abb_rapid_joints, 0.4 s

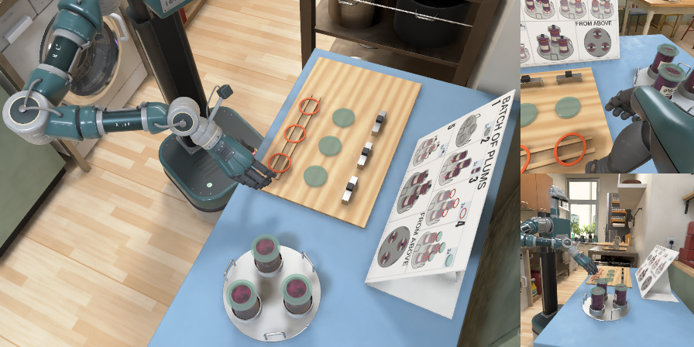R joints 63 61 -80 117 42 -45 89, 538 -105 98, 7 51 -86, 99 -14 0, 78, tips 15 0 125, 21 94 126, 4 93 125, -12 94 122, -27 91 108. Torso joints 659. Camera 1069 -418 1052, -45 26 -85, 63 77 -10
MoveAbsJ [63.2,61.1,-80.3,117.2,41.6,-44.9,88.8], vmax, fine, tool0;
g_MoveTo 78.0;
Set_thumb [14.7,0.2,124.7];
Set_index [20.7,93.5,125.7];
Set_middle [3.5,92.8,125.3];
Set_ring [-12.2,93.9,121.8];
Set_little [-26.8,91.4,108.3];
Set_torso [658.9];

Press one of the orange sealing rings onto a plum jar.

MoveAbsJ [58.3,55.4,-81.9,117.4,29.0,-49.4,99.2], vmax, fine, tool0;
g_MoveTo 78.1;
Set_thumb [14.7,0.3,124.7];
Set_index [20.6,93.7,125.7];
Set_middle [3.6,93.0,125.3];
Set_ring [-12.2,94.3,121.5];
Set_little [-27.7,94.8,106.6];
